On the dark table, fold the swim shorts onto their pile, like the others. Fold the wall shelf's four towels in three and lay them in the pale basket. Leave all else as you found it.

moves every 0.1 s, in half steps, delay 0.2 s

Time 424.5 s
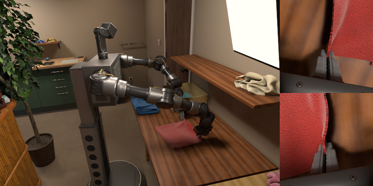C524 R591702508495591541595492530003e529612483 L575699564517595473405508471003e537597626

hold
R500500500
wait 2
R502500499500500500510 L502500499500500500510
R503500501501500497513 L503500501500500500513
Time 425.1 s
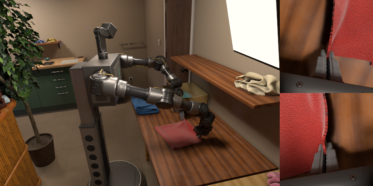C524 R591702508495591541595492530003e529612483 L575699564517595473405508471003e537597626

R504502503 L505500502
R508500503501500497516 L505500502500500500515
R509500505 L508500503
R511498504501500497508 L509500505500500500508
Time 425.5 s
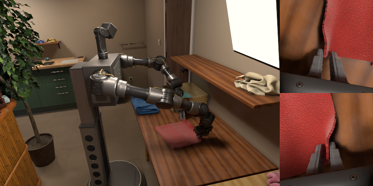C524 R592702508496591541595490530016e529612483 L576699564517595473405508471016e537597626

R511500504501500497500 L512500505
R513500505500500496500 L513500503
R518500505499500494500 L517498503500500496500
R523496506502500490500 L523496506501500493500
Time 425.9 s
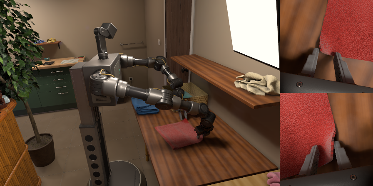C524 R594702509498591542595489530032e528615485 L578699565517595473405508471032e537597625

R527496509504500489500 L527494509502500490500
R529492508504500489500 L527490509502500490500
R523484506502500490500e501498502 L523484506503500492500
R520474504e507472496 L518474505501500493500
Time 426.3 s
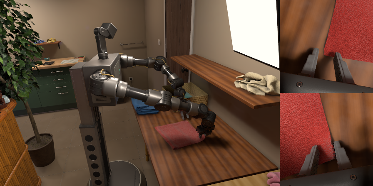C524 R598701510503590542594484529032e527618488 L582699566520594473405512471032e537597625

R511462504500502496500e519446488 L511460504501500493500
R507454501e520438481 L506454504
R502462504501498497500e514452484 L503466501501500497500
hold
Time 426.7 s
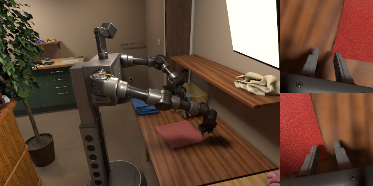C524 R602697511507590543593479529032e528615487 L586694567525593474406517471032e537593626

L500498500
hold
hold
R494498496497516504503 L496498500499484503503
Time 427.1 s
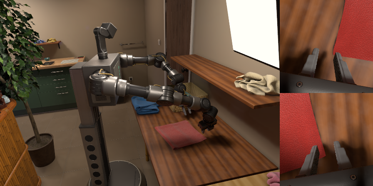C524 R602692511508590544593477529032e530609485 L586690567526593475406519471032e537590627

R489494492497532508500 L492496497498470505500
R488490490497538508500 L489498496498462505500
R486492489495538509504 L489498496498460505500
R486494489495538509500 L490498498499460507500
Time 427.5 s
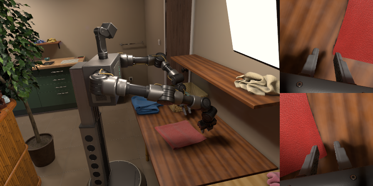C524 R601692511510590542596480520032e531605481 L585689568527593476409517462035e537590627

R487494491496538511500 L490498498497460508500
R487494491497538508500 L488498499497460508500
R488494490497538508500 L487498497496462506503
R486494489497538508500 L487498497499462507500
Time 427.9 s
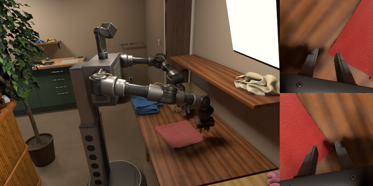C524 R599691509515592536599486494036e531601472 L584689567528594483422512438035e537592625

R487494491495538509503 L487500497499460507504
R487496491495540509500 L487500497499460507500
R487498491495538509504 L487500497499462507505
R484498490496538511500 L487500497499462507500
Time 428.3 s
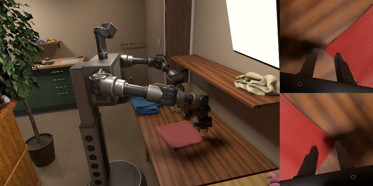C524 R596690507518594529594491468036e530600465 L581689566527596489441508419035e537593622

R484498490498538510500 L487498495496460506500e501502484
R485498492497538508500 L485498496496460506500
R485498492495538509500 L485498496499460507500
R486496494495538509500 L485500496499462507500
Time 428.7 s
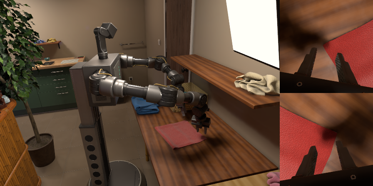C524 R593689505519596522583496444040e529600463 L579689566525597495465504406040e537595619

R485498492495538509503 L485502496499462507503
R485500492495540509500 L485500496497460508500
R483500493497540508500 L484500495497460508504
R484498495498538510500 L484500495497460508500
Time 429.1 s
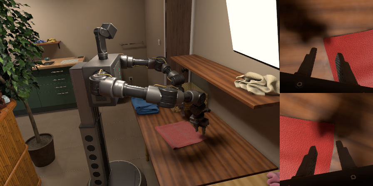C524 R590689503518597514565499424041e529600463 L576689565521598500491502400040e537596615

R483500493496538511500 L483500493499462507500
R484500495495538509500 L486500494498462505500
R483502493496538506500 L484500495498462505500e500498482
R484500495498538505500 L484500495498460505500e500492482
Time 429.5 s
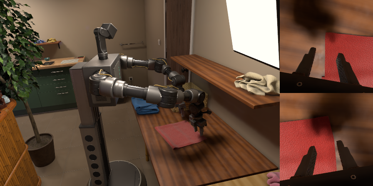C524 R587689502515599508543501409043e529601464 L572689564516599503519500402044e537598612

R484500495498540505503 L483500493498460505500e500486482
R484500495501540506500 L483500493497460504500e500494487
R484500495500540504500 L483500493497460504503e499494489
R486500494500540504500 L483502493497460504500e500494487
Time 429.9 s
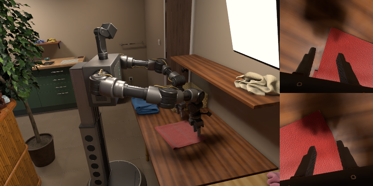C524 R584689501512599502517500401043e529602465 L569689563511599505545500411044e537597609

R484502495498540505500 L482502491498460505500e499494485
R484502495498538505500e503498505 L482502491498462505500e496496488
R483502497500538504500e502490504 L482502491497462504500e503496492
R485502496500538504500e504488503 L482502491497462504500e500494491
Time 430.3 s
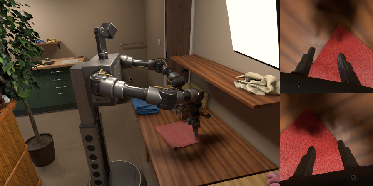C524 R581689499509600499489500401046e529603465 L566689561507600506568500427047e537596606

R485502496500540504503e502490504 L482502491497460504500e501492493
R485502496500540504500e503490505 L482502491497460504500e503492492
R485502496500540504500e502490504 L481504489497460504500e503494492
R483504497500540504500e502490504 L479504488498462505500e502502495
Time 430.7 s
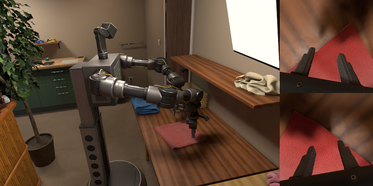C524 R578690499505600497462499407046e529601466 L562690559503600506585501447047e537595605

R483504497498540505500e502490504 L479504490498460505503e498508496
R484504495498538505500e502492504 L481504489497460504500e498506501
R485502496500538504500e501492502 L481504489497460504500e501500502
R483504497500540504500e500492500 L480504487497462504500e501504502
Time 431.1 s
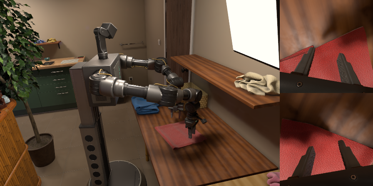C524 R575691498501600496438498421049e530599466 L559690557498600504596503473047e537595604

R483504497500540504500e501492502 L480504487498462505500e500512504
R483506497500540504500e501492502 L479506488498460505500e501516506
R485506496500540504503e502490499 L480506487496460504500
R484506499501540506500e500494500 L480506487497460504500e499508507
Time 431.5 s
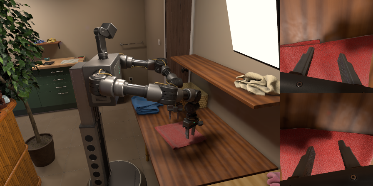C524 R572691497497600496419495441049e530598466 L555691555495600502600505500050e536596604

R486504498500536504500e500496500 L482504487497464504500e502500504
R490502498499524503500 L487502491499476503500
R495500498
hold
